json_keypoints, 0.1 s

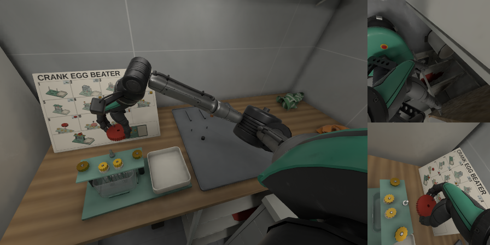R 498 -76 1026, 0 -1 -100, 84 55 -1, 61, tips 15 9 124, 24 84 126, 6 86 125, -10 43 56, -22 42 51. L 275 231 693, 37 -91 18, -12 15 98, 96, tips 15 12 123, 21 -106 124, 4 -106 125, -13 -107 122, -28 -104 102. Base. Head -34 36. Camera 108 -49 1353, 62 -45 -64, -56 -83 5
{"right": {"points": [498.0, -74.8, 1146.1, 464.1, -98.5, 1026.3, 532.2, -54.0, 1025.9], "thumb": [15.3, 8.8, 124.3], "index": [24.0, 84.2, 125.5], "middle": [6.2, 86.1, 125.4], "ring": [-10.0, 42.9, 55.7], "little": [-21.9, 41.8, 51.0]}, "left": {"points": [231.1, 340.0, 671.5, 268.7, 239.4, 750.4, 282.3, 222.0, 636.5], "thumb": [15.1, 12.0, 123.1], "index": [21.1, -105.7, 124.2], "middle": [4.0, -106.2, 125.3], "ring": [-12.5, -106.9, 121.5], "little": [-28.1, -104.4, 102.2]}, "base": [0.0, 0.0, 0.000], "head": [-0.592, 0.630]}

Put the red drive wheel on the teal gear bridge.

{"right": {"points": [494.5, -41.3, 1147.0, 469.1, -63.0, 1027.1, 520.9, -21.5, 1026.9], "thumb": [16.1, 27.1, 122.4], "index": [22.9, 74.7, 125.1], "middle": [6.2, 76.9, 124.1], "ring": [-10.1, 43.2, 55.5], "little": [-21.4, 41.3, 51.3]}, "left": {"points": [230.9, 340.0, 671.5, 268.5, 239.4, 750.5, 282.1, 222.0, 636.6]}, "base": [-0.1, -0.1, 0.000]}
